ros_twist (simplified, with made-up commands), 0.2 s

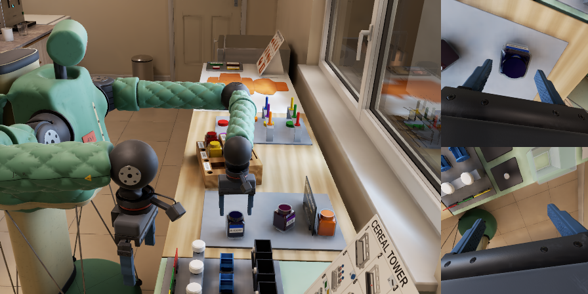R 564 -686 291, 0 0 -100, 0 -100 0, 110. L 691 -191 95, 0 0 -100, -97 -23 0, 76. Base. Camera 824 -1337 860, -14 89 -43, 99 17 2

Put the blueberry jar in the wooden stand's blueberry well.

right_twist: {linear: {x: 0.000, y: 0.000, z: 0.000}, angular: {x: 0.00, y: 0.00, z: 0.00}}
right_gripper: {position: 0.110}
left_twist: {linear: {x: -0.001, y: 0.000, z: -0.120}, angular: {x: 0.00, y: 0.00, z: 0.00}}
left_gripper: {position: 0.076}
cmd_vel: {linear: {x: 0.000, y: 0.000}, angular: {z: 0.00}}
